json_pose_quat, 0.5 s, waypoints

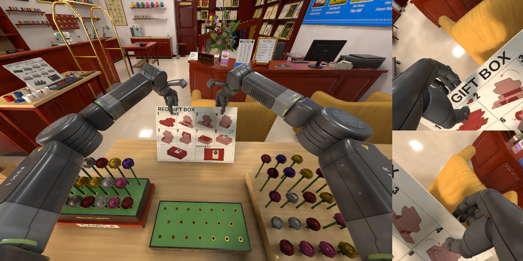R 687 -104 1052, -1 0 -100, 98 20 -1, 36, tips 15 21 125, 21 72 126, 4 72 125, -13 73 122, -27 75 109. L 682 138 1052, -1 0 -100, -99 15 1, 36, tips 15 -22 124, 21 -72 125, 4 -73 125, -12 -73 122, -27 -75 109. Base. Head 2 38. Camera 99 3 1400, 77 2 -64, 3 -100 0
{"right": {"position": [0.687, -0.104, 1.052], "rotation": [0.004, -0.634, -0.773, 0.004], "gripper": 0.036, "thumb": [0.015, 0.021, 0.125], "index": [0.021, 0.072, 0.126], "middle": [0.004, 0.072, 0.125], "ring": [-0.013, 0.073, 0.122], "little": [-0.027, 0.075, 0.109]}, "left": {"position": [0.682, 0.138, 1.052], "rotation": [0.005, 0.652, -0.758, -0.005], "gripper": 0.036, "thumb": [0.015, -0.022, 0.124], "index": [0.021, -0.072, 0.125], "middle": [0.004, -0.073, 0.125], "ring": [-0.012, -0.073, 0.122], "little": [-0.027, -0.075, 0.109]}, "base": [0.000, 0.000, 0.000], "head": [0.030, 0.658]}

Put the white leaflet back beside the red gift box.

{"right": {"position": [0.685, -0.104, 1.044], "rotation": [0.006, -0.634, -0.773, 0.004], "gripper": 0.029, "thumb": [0.015, 0.027, 0.125], "index": [0.021, 0.066, 0.126], "middle": [0.004, 0.067, 0.125], "ring": [-0.013, 0.068, 0.122], "little": [-0.027, 0.071, 0.109]}, "left": {"position": [0.680, 0.138, 1.044], "rotation": [0.006, 0.652, -0.758, -0.005], "gripper": 0.030, "thumb": [0.015, -0.027, 0.124], "index": [0.021, -0.067, 0.125], "middle": [0.004, -0.068, 0.125], "ring": [-0.012, -0.068, 0.122], "little": [-0.027, -0.070, 0.109]}}
